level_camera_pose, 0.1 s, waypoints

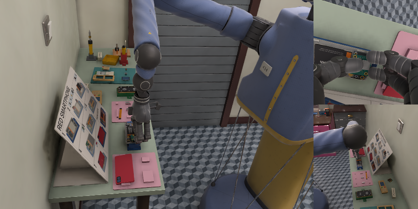R -26 756 860, -3 100 -4, 34 -2 -94, 5, tips 0 -15 158, 15 10 159, -15 15 161. Camera 800, 4 56 83, 100 -7 0
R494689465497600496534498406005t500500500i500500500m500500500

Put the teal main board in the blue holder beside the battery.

R494690465497600498530499405000t500502499i500500501m500497499
